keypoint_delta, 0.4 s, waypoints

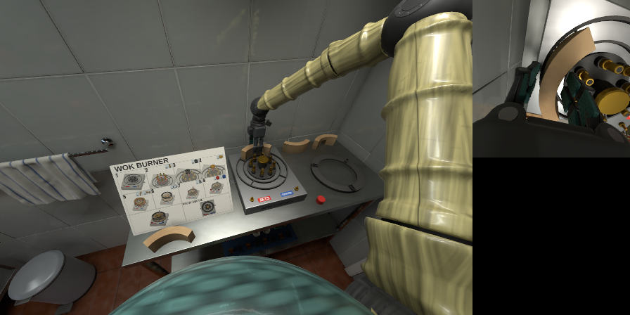R 106 557 672, -1 100 0, 25 0 -97, 51. Base. Camera 679, 0 69 72, 100 0 0

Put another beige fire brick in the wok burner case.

R511460504500500499500500499 B500500500
